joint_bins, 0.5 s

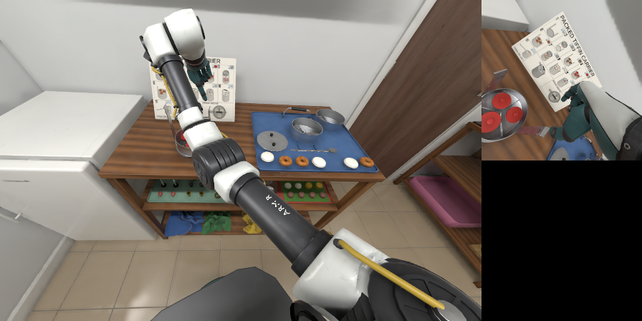R joints 82 -13 56 -26 -94 3, 716 -169 238, 1 -24 -97, 99 -11 4, 40, tips 14 9 124, 15 84 125, 6 44 74, -10 40 66, -21 39 60. Torso joints 233. Base. Head -25 40. Camera 137 -38 507, 60 -32 -73, -42 -91 6

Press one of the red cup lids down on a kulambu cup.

85 119 144 135 158 88 105 128 128 128 128 128 128 128 128 128 128 128 128 128 128 128 128 128 128 128 128 128
